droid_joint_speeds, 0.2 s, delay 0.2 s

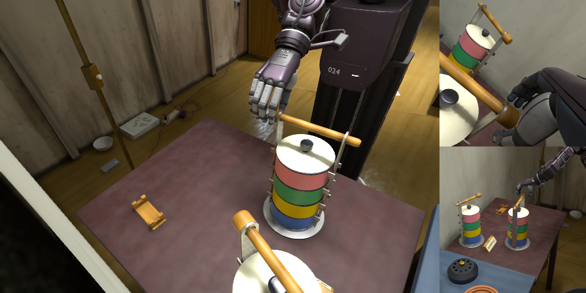R joints 141 21 -125 114 76 -55 95, 511 -10 276, 21 2 -98, 98 7 21, 41, tips 13 12 104, 18 66 106, 3 66 106, -10 67 102, -23 69 92. Torso joints 533. Base. Camera 882 184 564, -54 -51 -67, -64 77 -7

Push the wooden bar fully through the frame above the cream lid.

[0.24, 0.13, 0.17, -0.11, 0.46, -0.14, -0.44, 0.30, 0.000, -0.028, 0.000, 0.000, 0.028, 0.000, 0.000, 0.025, 0.000, 0.000, 0.027, 0.000, 0.000, 0.012, 0.000, 0.000, 0.000, 0.000, 0.00]
